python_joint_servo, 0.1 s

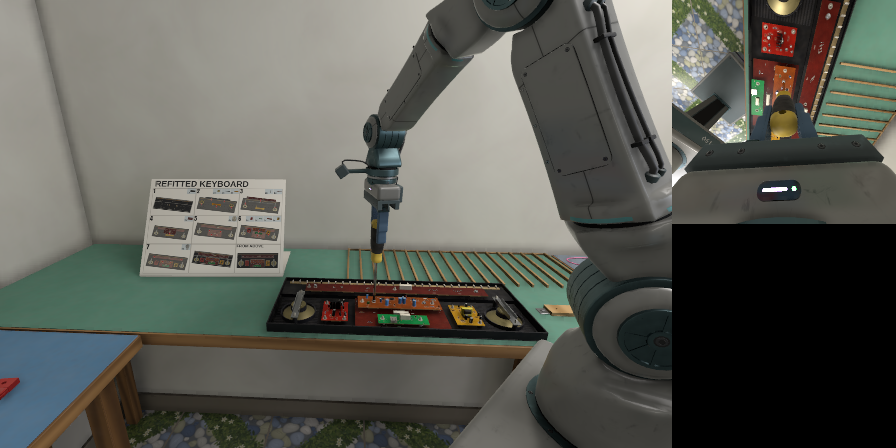R joints -25 20 -40 111 16 55 -82, 500 -66 198, 1 0 -100, 86 -52 0, 31. Torso joints 494. Base. Camera 45 465 445, 71 -63 -30, -66 -75 1
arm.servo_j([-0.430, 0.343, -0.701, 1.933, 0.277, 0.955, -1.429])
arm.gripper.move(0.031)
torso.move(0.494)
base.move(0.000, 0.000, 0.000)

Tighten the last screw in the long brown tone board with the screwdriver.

arm.servo_j([-0.539, 0.383, -0.835, 1.938, 0.345, 0.963, -0.941])
arm.gripper.move(0.022)
